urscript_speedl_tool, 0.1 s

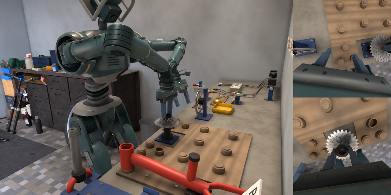R 82 349 902, -1 100 1, -60 0 -80, 39. L 180 347 1050, 28 88 -38, -80 0 -60, 69. Base. Camera 469, -1 28 96, 100 3 0

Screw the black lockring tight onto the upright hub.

speedl(in_tool([0.000, 0.005, 0.001, -0.06, 0.00, 2.04]), a=5) # right
rq_move(197) # right
speedl(in_tool([0.000, 0.000, 0.000, 0.00, 0.00, 0.00]), a=5) # left
rq_move(96) # left
set_base([0.000, 0.000, 0.00])
